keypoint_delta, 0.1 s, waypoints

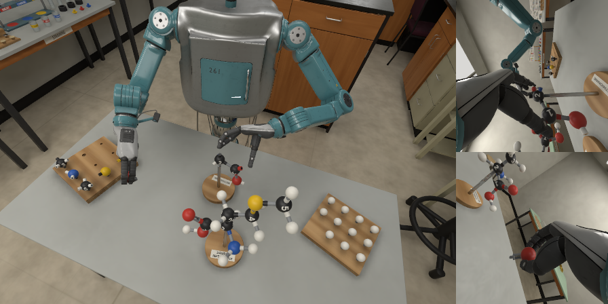R -259 575 382, -21 91 -36, 28 -29 -91, 28, tips 16 25 124, 23 68 125, 7 68 125. L 54 585 479, -51 57 -65, 86 32 -39, 96, tips 15 11 123, 24 -104 125, 7 -106 126. Base. Camera 779, 4 77 64, 100 -5 0

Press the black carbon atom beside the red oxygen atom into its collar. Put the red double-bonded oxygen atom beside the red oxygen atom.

R558478488514496481515504510t500507499i499496499m500497499 L511495502496490496504505502t501501500i499500500m500500500 B500500500
